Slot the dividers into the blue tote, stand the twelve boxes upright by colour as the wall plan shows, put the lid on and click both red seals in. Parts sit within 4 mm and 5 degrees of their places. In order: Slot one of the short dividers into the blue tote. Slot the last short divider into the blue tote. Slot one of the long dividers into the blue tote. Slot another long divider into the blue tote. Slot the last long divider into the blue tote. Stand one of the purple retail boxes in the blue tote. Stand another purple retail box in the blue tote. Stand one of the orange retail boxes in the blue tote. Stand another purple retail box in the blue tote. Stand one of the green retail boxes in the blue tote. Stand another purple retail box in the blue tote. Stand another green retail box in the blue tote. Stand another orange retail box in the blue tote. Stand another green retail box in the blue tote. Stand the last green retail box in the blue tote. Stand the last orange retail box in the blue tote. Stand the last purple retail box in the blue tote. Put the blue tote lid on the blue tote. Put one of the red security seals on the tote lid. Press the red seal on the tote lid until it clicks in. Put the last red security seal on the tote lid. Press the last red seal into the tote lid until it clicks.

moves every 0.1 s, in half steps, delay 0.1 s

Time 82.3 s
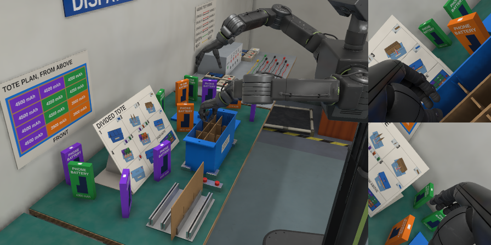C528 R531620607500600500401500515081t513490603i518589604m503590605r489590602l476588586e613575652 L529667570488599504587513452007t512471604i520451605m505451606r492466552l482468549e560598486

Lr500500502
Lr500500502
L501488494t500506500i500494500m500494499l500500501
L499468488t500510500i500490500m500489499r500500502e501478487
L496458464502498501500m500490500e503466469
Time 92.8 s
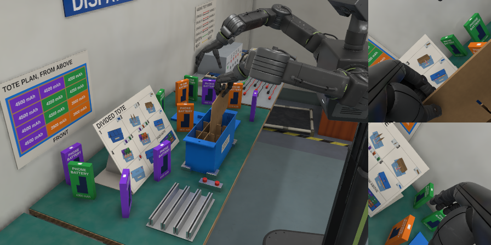C528 R531620607500600500401500515081t513490603i518589604m503590605r489590602l476588586e613575652 L542635564486599506591516461000t513466604i520456604m505457606r492465548l483468546e564577478

L500528500495508497500
L498536500495510497500
L500536500
L501534498
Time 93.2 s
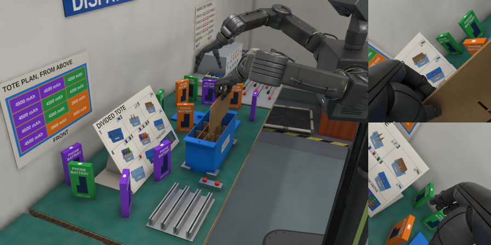C528 R531620607500600500401500515081t513490603i518589604m503590605r489590602l476588586e613575652 L541640564487599505589514457000t513466604i520456604m505457606r492465548l483468546e563579478

L503532497
L501524498
Le499502504
hold
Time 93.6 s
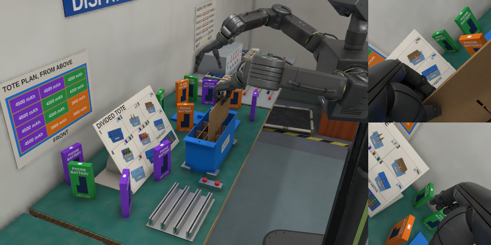C528 R531620607500600500401500515081t513490603i518589604m503590605r489590602l476588586e613575652 L541645564487599505589513456000t513466604i520456604m505457606r492465548l483468546e562582479

hold
L503498497
hold
L501508498
L501526498
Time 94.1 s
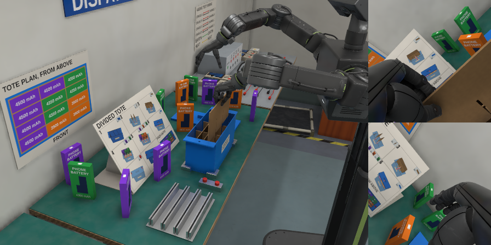C528 R531620607500600500401500515081t513490603i518589604m503590605r489590602l476588586e613575652 L541645564487599505589513456000t513466604i520456604m505457606r492465548l483468546e562581479

L501550498
L501568498
L501580498
L503584497e493552512
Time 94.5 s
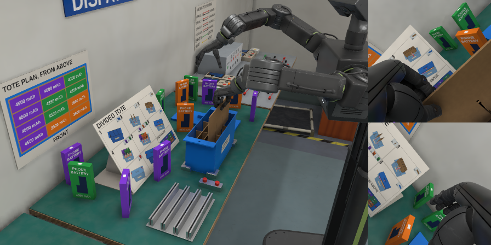C528 R531620607500600500401500515081t513490603i518589604m503590605r489590602l476588586e613575652 L541653564487599504589513456000t513466604i520456604m505457606r492465548l483468546e561588480

L503586497500500500500e494552518
L503584497
L504578499
L503566497
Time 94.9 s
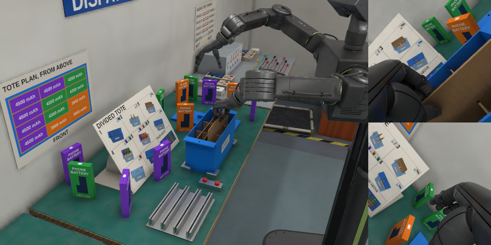C528 R531620607500600500401500515081t513490603i518589604m503590605r489590602l476588586e613575652 L541667564488599504589513456000t513466604i520456604m505457606r492465548l483468546e560597483

L503546497
L501526498
hold
hold
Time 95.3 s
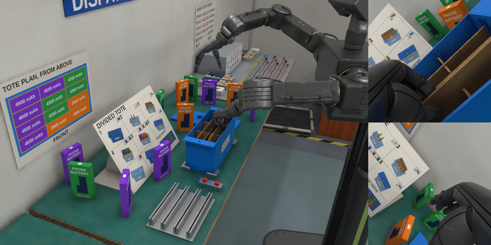C528 R531620607500600500401500515081t513490603i518589604m503590605r489590602l476588586e613575652 L541675564487599504589513456000t513466604i520456604m505457606r492465548l483468546e560602483

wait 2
Lt502484493i498507497m499509495
L501496498t499500500i500501500m500501500
Lt500501500i500499500m500499500
Lt500501500i500498500m500498500
Lt500501499i500498499m500498499
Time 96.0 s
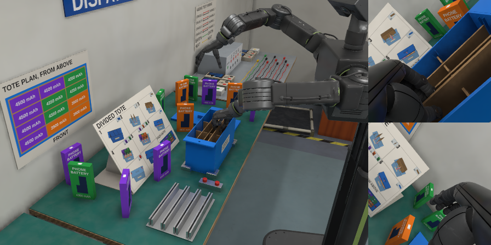C528 R531620607500600500401500515081t513490603i518589604m503590605r489590602l476588586e613575652 L541675564487599504589513456001t513469604i520455605m506456606r492465548l483468546e560601483

L500496500t500502500i500497500m500497500
L500488500t500502500
L500476500m500498500r500500501
Re498500499 L500460498m500497499l500500501e499468496
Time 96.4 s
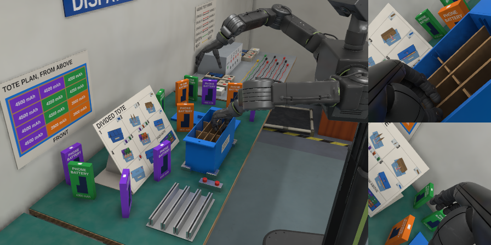C528 R531620607500600500401500515081t513490603i518589604m503590605r489590602l476588586e613575652 L541674564488599504589513456005t513470604i520452605m506453606r492465548l483468546e560601483

L501448498r500501503
L501458498l500500501
L502474500i500499500r499499504l500500501
Lr499500504l500500501
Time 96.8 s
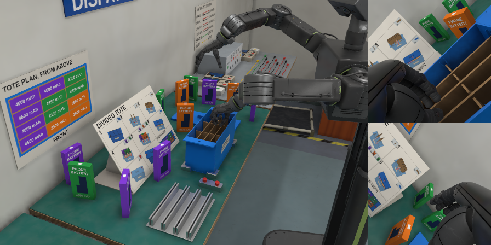C528 R531620607500600500401500515081t513490603i518589604m503590605r489590602l476588586e613575652 L541667564487599504589513456007t513471604i520452605m506450605r492466551l482468547e560596482

Ll500500501
L501498498r500501502l500500501
Lr500500502l500500501
Ll500500501
Ri501500500r500493501l500499501 Ll501500501
Rm501500500r500468497l501483506 Ll501500501
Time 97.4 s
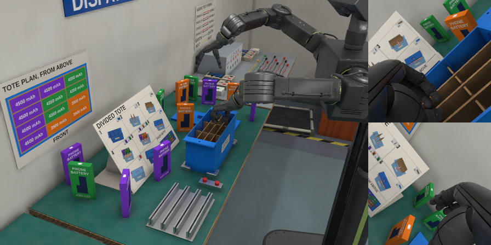C528 R531620607500600500401500515081t513490603i518589604m503590605r489590602l476588586e613575652 L541667564487599504589513456008t513471604i520451605m506450605r491466555l482468549e560595482

Ri502500500m502500500r501447475l505456499
Rr502455458l506448476
Rr501477462l504465460
Rr501496479l501489469
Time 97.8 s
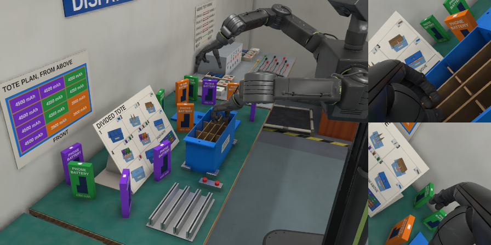C528 R531620607500600500401500515081t513490603i520589604m505590605r491535571l482536575e613575652 L541667564487599504589513456008t513471604i520451605m506450605r491466556l482468549e560595482

Rr500499494l500501486
Rr500500498l500500496
R504502507500504500500t500505501i500492501m500494500r500500496l501500497 L501488496
R506510523500512500500t500511501i500486501m500489500 L498466490
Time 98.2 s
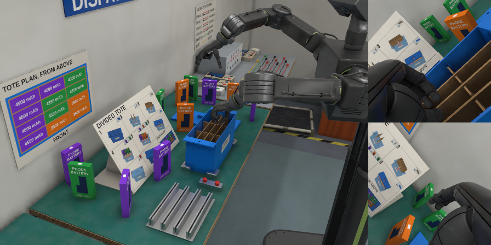C528 R531620607500600500401500515081t513490603i520589604m505589605r491533559l482533552e613575652 L541667564487599504589513456008t513471604i520451605m506450605r491466556l482468549e560595482

R509520547500522500500t500511501i500486501m500488500 L490452467500500498500
R510530569500532500500t500512500i500489500m500488500 L479452437499500496500e511462436
R513538587500542500500t500511500i500496500m500489500 L468464407499500494500e519462407
R513544598500546500500t500505500i500497500m500495500 L459478386497500495500e526472393
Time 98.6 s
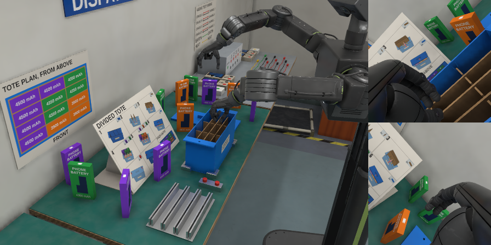C528 R532623615500600499404500527057t513504605i520572606m505575605r491533556l482533550e616578655 L539660558488599504589512456008t513471604i520451605m506450605r491466556l482468549e562590473

R514546603502550500500t500502500i500499500m500499500 L456486377497500495500e533480389
R515548605502550500500t500510499i500494499m500496499r500501499l500500499 L456490375497500495500e539484394
R515546607502550500500t500502500i500499500m500498500r500501500 L456492375499500494500e544488399
R515546607502550500500t500509499i500496499m500494499r500500499 L454492375499500494500e548486406
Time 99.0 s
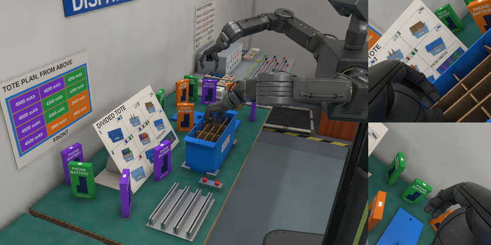C528 R533631632500600499415500553044t513512604i520568605m505569605r491534555l482533550e621582659 L531658539492600503589509456008t513471604i520451605m506450605r491466556l482468549e568587455

R515546607502550500500t500497500i500502500m500501500r500500501 L454492375499500494500
R515548607502550500500i500501500l500500501 L454492375497500495500
R515548607502550500500 L454492375497500495500e552510424
R515548607502550500500 L456492375497500495500
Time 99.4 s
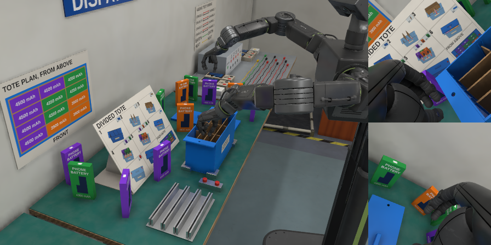C528 R536639650500600499433501574045t513511604i520569605m505569605r492534556l482533550e623586661 L524657519495600502589505456008t513471604i520451605m506450605r491466556l482468549e576586441

R515546607502550501500 L456492377499500494500e551520437
R515546607502550501500 L457492379497500495500e547520446
R515546607502550501500 L460492390497500495500e536516461
R515546607500550500500 L468494407
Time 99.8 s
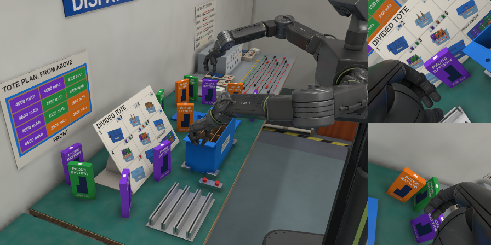C528 R538647668500600500456500590047t513510604i520569605m505569605r491534556l482533550e622589661 L516656499498600501589502455008t513471604i520451605m506450605r491466556l482468549e584589431

R513548608500550500500 L476494434
R513548608500550500500e463522484 L489496463500500498500
R513546608502548501500e454522480
R515544605502548501500 L501498496
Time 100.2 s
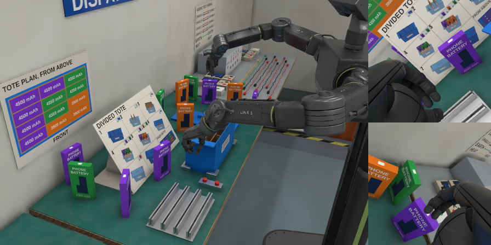C528 R540655686500600499483501599047t513510604i520569605m505569605r491534556l482533550e618593659 L512655488500600500589500455008t513471604i520451605m506450605r491466556l482468549e587590429

R514540595502544501500
R511534580502536501500
R507524556502526500500
R505512530
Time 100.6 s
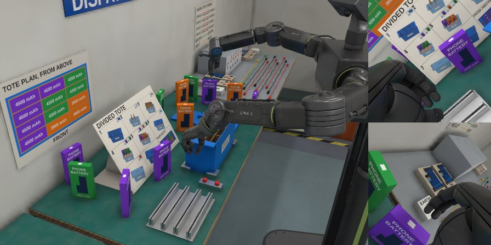C528 R542662701500600499507501600047t513510604i520569605m505569605r491534556l482533550e610598655 L512655488500600500589500455008t513471604i520451605m506450605r491466556l482468549e587590429

hold
hold
hold
hold
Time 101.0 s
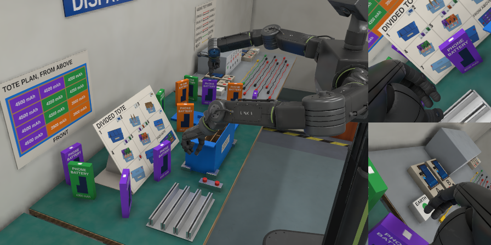C528 R542663704500600500512500599047t513510604i520569605m505569605r491534556l482533550e609599654 L512655488500600500589500455008t513471604i520451605m506450605r491466556l482468549e587590429

hold
hold
R501498498
hold
R501498498
R501498498
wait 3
R502528500t500506500i500495500m500495500
R502556500
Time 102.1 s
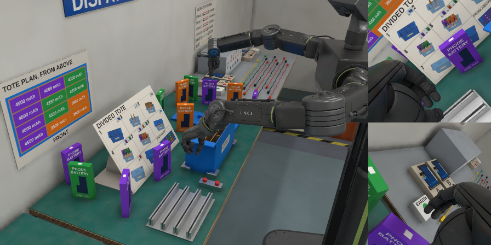C528 R541663704500600500511500599046t513510604i520569605m505569605r491534556l482533550e608599654 L512655488500600500589500455008t513471604i520451605m506450605r491466556l482468549e587590429

R502572500i500495500
R501566498t500504500i500495500m500496500
R503542497t500503500i500495500m500496500
R503520497t500503500i500495500m500496500
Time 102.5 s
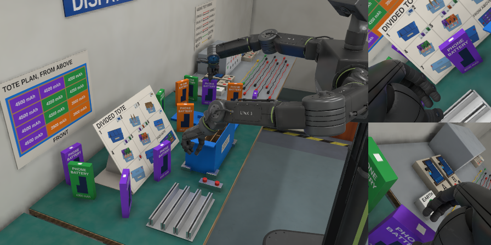C528 R541674704500600500511500599034t513516604i520562605m505563605r491534556l482533550e606606651 L512655488500600500589500455008t513471604i520451605m506450605r491466556l482468549e587590429

Rt500503500i500495500m500496500
Rt500503500i500495500m500496500
Rt500504500i500495500m500496500
Ri500495500m500496500
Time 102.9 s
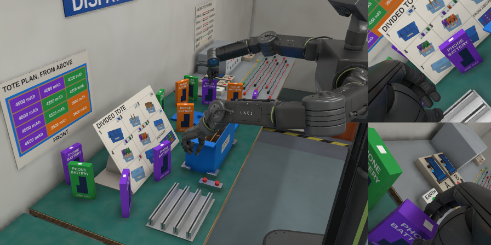C528 R541675704500600500511500599025t513520604i520556605m505558605r491534556l482533550e605606651 L512655488500600500589500455008t513471604i520451605m506450605r491466556l482468549e587590429

Rt500504500i500495500m500496500
Rt500499500i500499500m500496500
Ri500501500m500496501
Rm500496501
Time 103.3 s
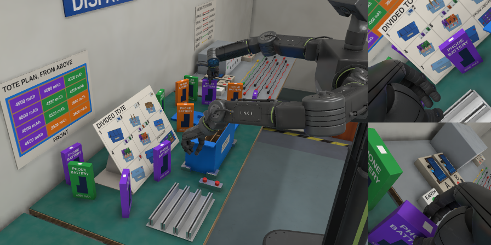C528 R541675704500600500511500599020t513520605i520553606m505554605r491534556l482533550e605606651 L512655488500600500589500455008t513471604i520451605m506450605r491466556l482468549e587590429

Rt500501500i500499500m500499500
Rt500509498i499495498m500498498r500500499l500500499
Rt501517496i499491498m500495497r500500497l500500498
Rt502521494i499490497m500491496l501500498
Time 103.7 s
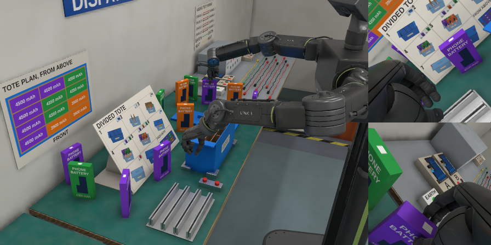C528 R541676704500600500511500599018t513522604i520552605m505552605r492534555l482533550e605606651 L512655488500600500589500455008t513471604i520451605m506450605r491466556l482468549e587590429

Rl501500498
R504496499i498489496m499490496r500500498l501501498
Rr500500498
Rr500500498l500500498
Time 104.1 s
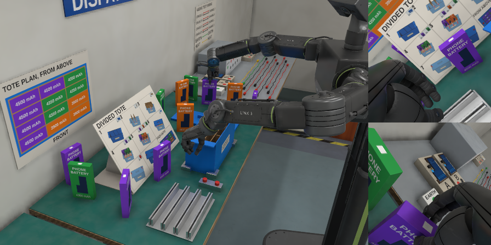C528 R541675704500600500511500599017t513522604i520552605m505552605r492534552l482534547e606606651 L512655488500600500589500455008t513471604i520451605m506450605r491466556l482468549e587590429

hold
Rr500500498l500500498
hold
hold
Rr500501498l500501498
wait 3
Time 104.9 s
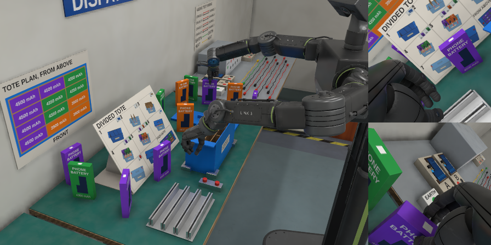C528 R541675704500600500511500599017t513522604i520552605m505552605r492535548l482534544e606606651 L512655488500600500589500455008t513471604i520451605m506450605r491466556l482468549e587590429

Rr500501499l501499501
hold
hold
Rl501499501
hold
Rl501499501
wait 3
R505482497
R505466497
R504442499
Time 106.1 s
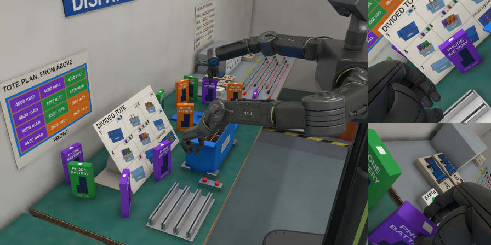C528 R542674704500600500511500599017t513522604i520552605m505552605r492536548l483533545e607605652 L512655488500600500589500455008t513471604i520451605m506450605r491466556l482468549e587590429

R503426495e513458511
R501416479500496502500e520446516
R498414455500490500500
R496422423500482500500
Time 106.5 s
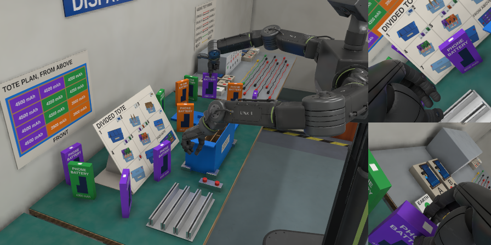C528 R541661701499600500510500600017t513522604i520552605m505552605r492536548l483533545e610597655 L512655488500600500589500455008t513471604i520451605m506450605r491466556l482468549e587590429

R491434393500476500500
R488442373500470500500
R487444365500468500500e515454503
R486444364498468499500e503448493
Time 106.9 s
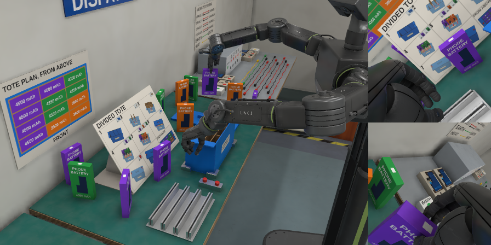C528 R539651683499600501495499600017t513522604i520552605m505552605r492536548l483533545e616590658 L512655488500600500589500455008t513471604i520451605m506450605r491466556l482468549e587590429

R486446364498468499500e492444485
R486446364498468499500e487440478
R488448363500468498500e481440474
R488446363500468498500e476440467
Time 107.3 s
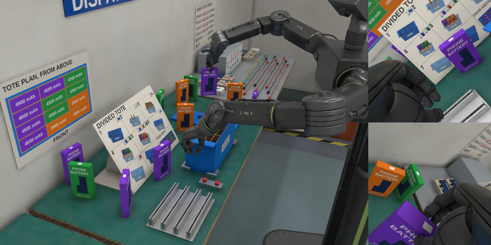C528 R536643661499600501477499597017t513522604i520552605m505552605r492536548l483533545e615580656 L512655488500600500589500455008t513471604i520451605m506450605r491466556l482468549e587590429

R488448363498468499500e473444463
R486448362498466499500e469444458
R486450362498466500500e465438447
R485456360498466500500e462432435
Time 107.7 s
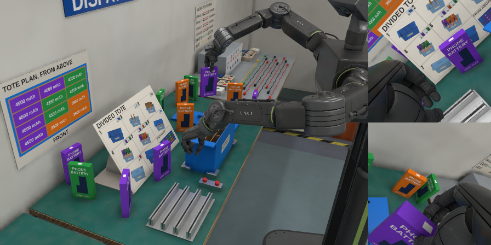C528 R534635639500600501459499591017t513522604i520551605m505552605r492536548l483533545e611571649 L512655488500600500589500455008t513471604i520451605m506450605r491466556l482468549e587590429

R485464360500468500500e460434427
R487474357500468498500e456450428
R486482355500468498500e453466431
R486488355498468500500e451480433
